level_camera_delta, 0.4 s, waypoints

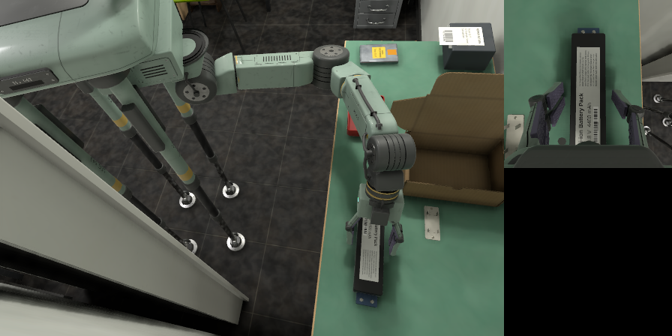R 147 777 224, -8 91 -41, -98 1 21, 80. Base. Camera 813, -14 86 49, 99 17 0

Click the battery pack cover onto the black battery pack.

R489436513501500501500 B500500500
